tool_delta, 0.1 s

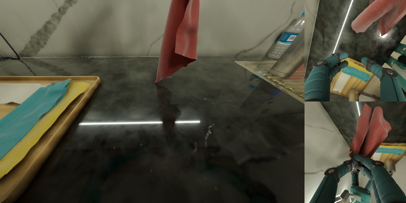R 93 -121 303, -59 71 39, -24 31 -92, 0, tips 0 -5 146, 12 4 147, -12 5 147. L -52 -88 306, 0 100 0, 40 0 -92, 30, tips 0 23 145, 12 -24 146, -12 -24 146. Base. Head 0 42. Camera 1053, 0 67 74, 100 0 0

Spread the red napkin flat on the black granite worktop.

R499499497502504498501t500518490i500484492m500487494 L496500501500500484501t500502501i500500501m500500501 B500500500
